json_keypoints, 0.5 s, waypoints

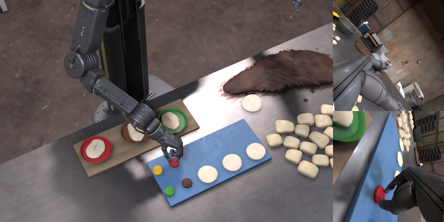R 493 -364 37, 36 -35 -87, 70 71 0, 7, tips 13 25 104, 13 53 105, 5 37 62, -8 34 56, -18 33 50. L 515 165 424, 25 -96 10, -96 -24 10, 81, tips 13 10 103, 18 -89 104, 3 -89 105, -11 -90 102, -24 -88 86. Camera 1119 -1091 1693, -38 43 -82, 75 66 -1
{"right": {"points": [450.2, -321.6, 140.7, 483.4, -373.2, 36.7, 502.4, -353.9, 36.7], "thumb": [12.8, 25.4, 104.0], "index": [13.2, 53.3, 105.3], "middle": [5.4, 36.7, 62.2], "ring": [-7.9, 33.8, 55.8], "little": [-18.1, 32.9, 50.2]}, "left": {"points": [484.4, 281.0, 412.7, 466.2, 153.2, 429.4, 563.3, 177.7, 419.4], "thumb": [12.6, 10.3, 103.3], "index": [17.8, -89.0, 104.3], "middle": [3.3, -89.5, 105.3], "ring": [-10.6, -90.1, 102.1], "little": [-23.6, -87.9, 85.8]}}

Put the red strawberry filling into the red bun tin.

{"right": {"points": [450.5, -322.0, 130.7, 484.9, -372.8, 26.8, 501.8, -355.6, 26.8], "thumb": [12.7, 28.1, 104.1], "index": [12.9, 50.2, 105.3], "middle": [5.4, 36.9, 61.7], "ring": [-7.9, 33.8, 55.9], "little": [-18.0, 32.9, 50.3]}, "left": {"points": [484.4, 281.0, 412.6, 466.1, 153.2, 429.4, 563.2, 177.7, 419.5]}}
